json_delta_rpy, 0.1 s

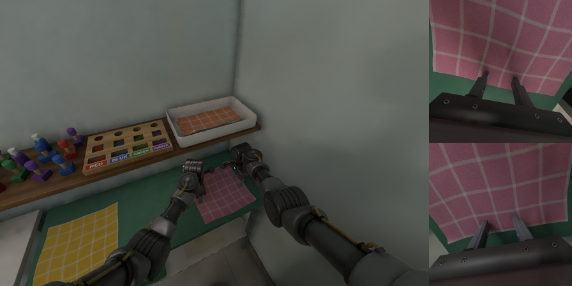R 658 -120 733, 0 0 -100, 90 43 0, 50. L 564 81 734, 0 0 -100, -90 -43 0, 50. Base. Head 0 41. Camera 132 0 1455, 75 0 -66, 0 -100 0

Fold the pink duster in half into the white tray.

{"right": {"rotation": {"roll": -0.1, "pitch": -0.1, "yaw": 0.0}, "grip": 0.43}, "left": {"position": {"x": -0.1, "y": -0.2, "z": -0.6}, "grip": 0.42}}
